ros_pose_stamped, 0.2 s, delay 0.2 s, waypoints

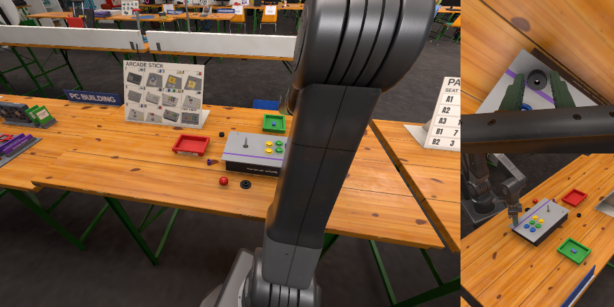R 465 48 76, 0 0 -100, -86 51 0, 35. Base. Camera -94 38 569, 67 33 -67, 45 -90 0
pose: {position: {x: 0.4645, y: 0.0476, z: 0.0758}, orientation: {x: 0.497, y: -0.868, z: 0.000, w: 0.000}}
gripper: {position: 0.0347}
base: {forward: 0.0000, left: 0.0000, turn_left: 0.000}

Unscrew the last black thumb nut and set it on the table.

pose: {position: {x: 0.4649, y: 0.0483, z: 0.0755}, orientation: {x: 0.495, y: -0.869, z: 0.000, w: 0.000}}
gripper: {position: 0.0147}
base: {forward: 0.0001, left: -0.0002, turn_left: 0.000}
